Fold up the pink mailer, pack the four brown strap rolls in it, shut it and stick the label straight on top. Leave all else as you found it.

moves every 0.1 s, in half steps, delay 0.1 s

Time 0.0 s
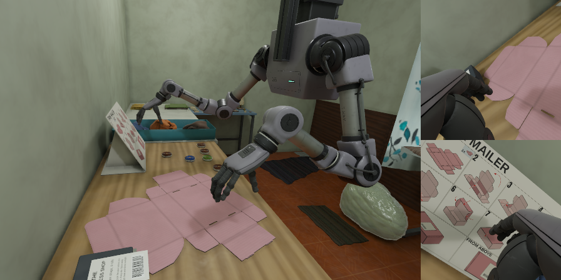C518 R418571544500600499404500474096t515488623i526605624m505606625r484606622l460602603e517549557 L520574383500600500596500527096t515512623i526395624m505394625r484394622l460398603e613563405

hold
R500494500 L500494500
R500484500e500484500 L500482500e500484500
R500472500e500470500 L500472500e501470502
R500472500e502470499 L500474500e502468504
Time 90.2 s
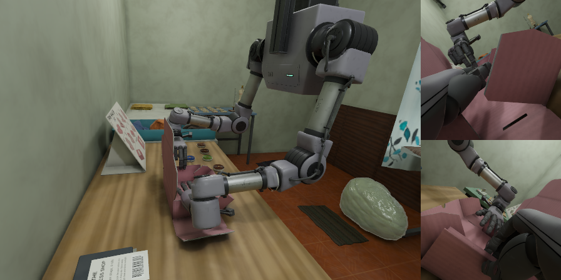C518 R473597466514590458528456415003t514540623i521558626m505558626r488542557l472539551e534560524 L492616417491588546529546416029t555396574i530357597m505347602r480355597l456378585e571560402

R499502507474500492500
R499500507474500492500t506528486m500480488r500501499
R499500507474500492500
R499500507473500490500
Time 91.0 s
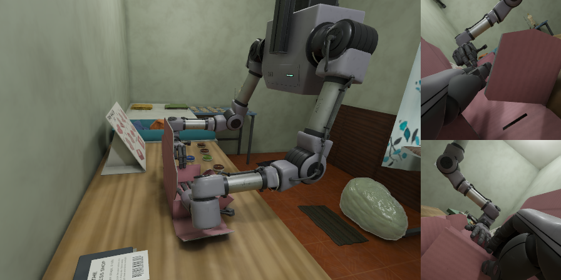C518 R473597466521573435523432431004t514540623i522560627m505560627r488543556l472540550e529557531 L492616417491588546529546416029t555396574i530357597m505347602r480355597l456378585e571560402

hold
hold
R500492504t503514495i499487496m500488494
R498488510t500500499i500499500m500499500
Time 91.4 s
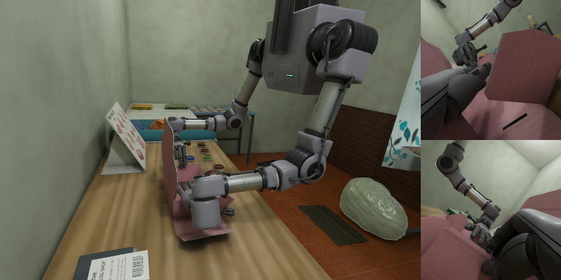C518 R473597466521573435523432430004t514540623i522560627m505560627r488543556l472540550e529557531 L492616417491588546529546416029t555396574i530357597m505347602r480355597l456378585e571560402

R497488512t500499500i500501500m500501500
R497486517500500500500
R493476528512500503500t500499500i500500499m500500499
R489468538525500506500t500498500i500502499m500501499r500499502l500499501
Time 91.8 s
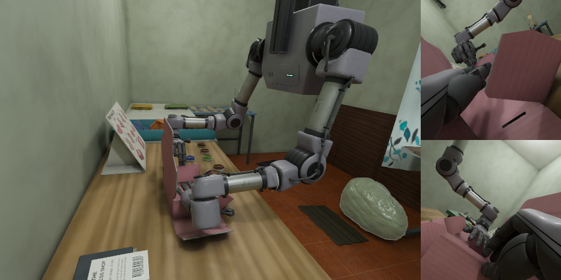C518 R472594469521574436523432430007t514539623i522561627m505561628r488543556l472540550e529557533 L492616417491588546529546416029t555396574i530357597m505347602r480355597l456378585e571560402

R486464542531500510500t500493501i500504499m500503499r500499505l500499504
R488464541532500512500t501490501i501505499m500506498r500497506l500499505
R488464541532500512500t501487501i501507500m500508499r500498507l500499505
R489466538531500510500t501487500i501509500m500509499r500499505l500499504
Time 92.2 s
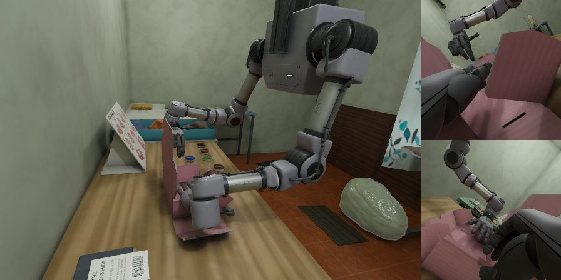C518 R468586479514589457528455415022t515529624i522567625m505567626r489540562l473539555e529555541 L492616417491588546529546416029t555396574i530357597m505347602r480355597l456378585e571560402

R492478526520502504500t500487500i501510500m500510500r500500504l500499504
R498492510507500501500i501508500m500508500l500499503
hold
hold
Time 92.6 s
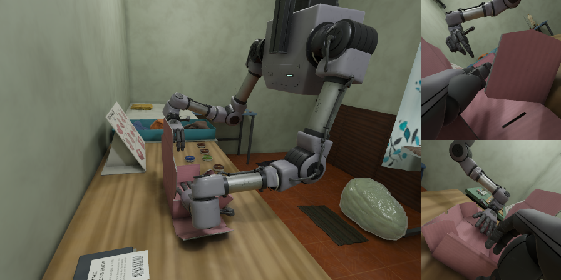C518 R467583483512593465528463412044t515517624i523576626m505577626r489540566l473538559e528554543 L492616417491588546529546416029t555396574i530357597m505347602r480355597l456378585e571560402

hold
R535498475496504506500 L508504503508500483500
R570494452493506510500 L512498503512500470500
R591494440493508512500 L517496503513500465500
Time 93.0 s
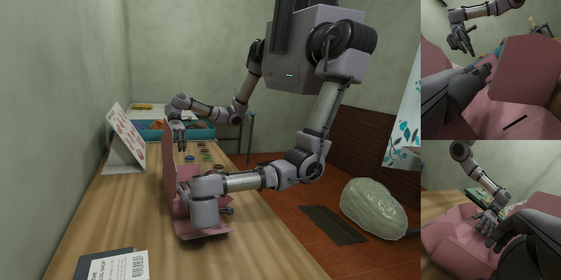C518 R472583480508593463528462412046t515516624i523577626m505578626r489540566l473538559e531555542 L493615417496588547531546417029t555396574i530357597m505347602r480355597l456378585e571560402

R587494440491508513500 L512496503513500465500
R587494440491508513500 L511496506514500465500
R581498442491506513500 L512498503513500463500
R568514446493506510500 L514498502515500462500
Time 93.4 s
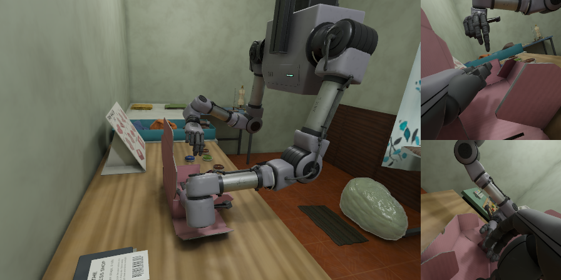C518 R490582466497590457527460413046t515516624i523577626m505578626r489540566l473538559e553561534 L495612418512584553540544420029t555396574i530357597m505347602r480355597l456378585e568560401

R549534457494504507500 L514498502514500460500
R525550473 L512500503516502459500
R510558484 L513502505516502459500
R506548489 L511508504512500470500
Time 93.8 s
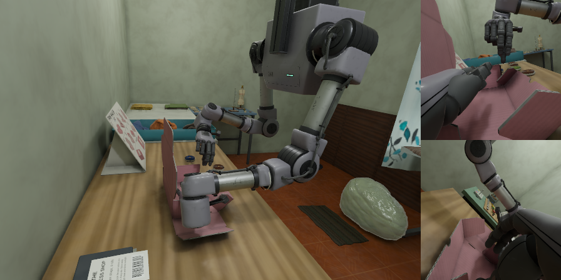C518 R498590458492589454527458413046t515516624i523577626m505578626r489540566l473538559e570561518 L498608419528577557548540422029t555396574i530357597m505347602r480355597l456378585e565559400

R515538491
R523528493
R526522494
R526522499
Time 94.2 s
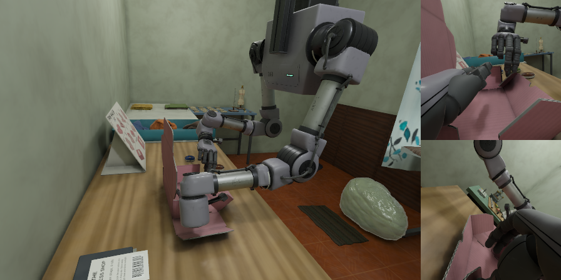C518 R502597456492589454527458413046t515516624i523577626m505578626r489540566l473538559e573560514 L498608419530576557550539422029t555396574i530357597m505347602r480355597l456378585e564558399

R527522501
R525526502
R521526501
R512518503
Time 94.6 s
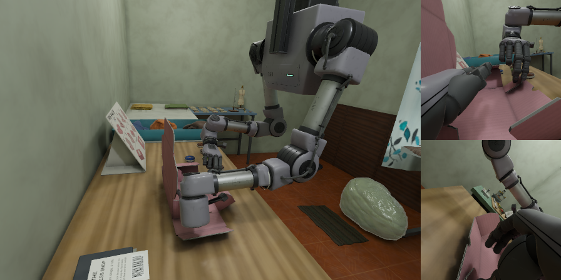C518 R506602456492589454527458413046t514516624i523577626m505578626r489540566l473538559e578559513 L498608419530576557550539422029t555396574i530357597m505347602r480355597l456378585e564558399

R505506502
Rt502500501
Rt503499501
hold
hold
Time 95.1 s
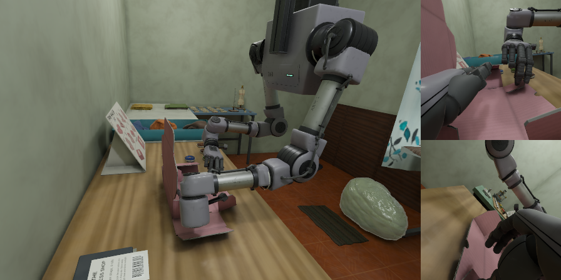C518 R507603456492589455527458413046t514516625i523577626m505578626r489540566l473538559e579559513 L498608419530576557550539422029t555396574i530357597m505347602r480355597l456378585e564559399

R503494501t503500500
R502458504t503496500i500503500m500503500
R496420506t502492500i501507500m500507500
R483406510504500498500t501487499i501510500m500510500
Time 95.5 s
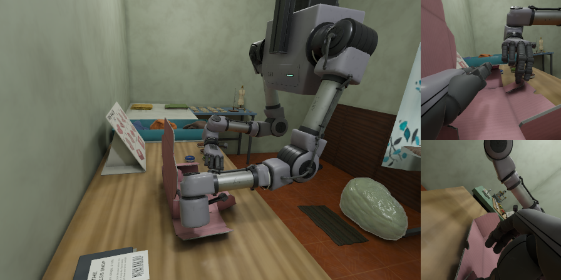C518 R508600456492589455527458413047t516515625i523578626m505578626r489540566l473538559e580559513 L498608419530576557550539422029t555396574i530357597m505347602r480355597l456378585e564559399

R464414512509498496500t499489500i501510500m500510500
R436446519516494492500t498494500
R412482524524492489500t498498500
R400504527526494490500
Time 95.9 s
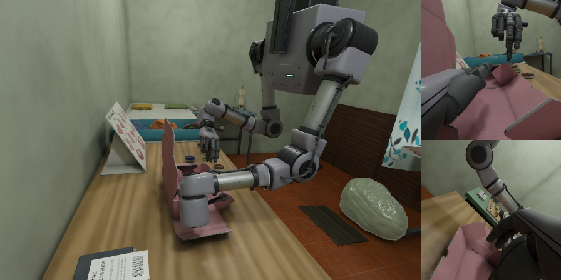C518 R500583459495592460527463411072t516502625i524589626m505589626r489540566l473538559e570561513 L498608419530576557550539422029t555396574i530357597m505347602r480355597l456378585e564558399

R404512525526494490500
R418526523530494493500
R436536519532496498500
R464544517533498504500
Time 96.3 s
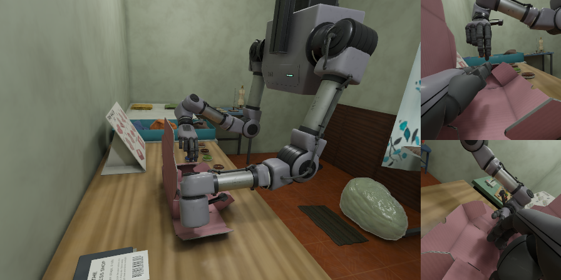C518 R480586465504598480530479407072t515503625i524590626m505590626r489540566l473538559e544562512 L498608419530576557550539422029t555396574i530357597m505347602r480355597l456378585e564558399

R484542523530500508500
R491526537524500509500
R485506553516500506500
R481494562513500505500
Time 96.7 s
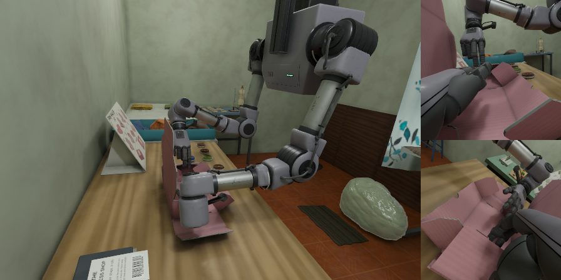C518 R474594471501600500531500405072t515503625i524590626m505590626r489540566l473538559e540561506 L498608419531576557550538422029t555396574i530357597m505347602r480355597l456378585e564558399

R481492562511500506500
R481498559511500504500
R482504561512500503500
R482512561510500502500
